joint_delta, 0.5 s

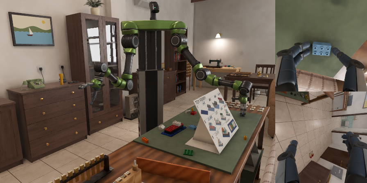R joints 44 7 120 0 -109 1, 468 -592 1056, 61 -60 -52, 36 -38 85, 126, tips 0 -75 146, 12 74 147, -12 74 147. L joints 37 34 50 -37 -98 -70, 482 606 835, 0 0 -100, -85 53 0, 58, tips 0 38 145, 12 -37 146, -12 -37 146. Torso joints 682. Base. Camera 1833 -483 1350, -96 17 -20, 18 98 -3

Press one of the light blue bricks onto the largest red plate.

Ri500500500m500500500 L501501497500502501483t500492500i500509500m500508500 B500500500
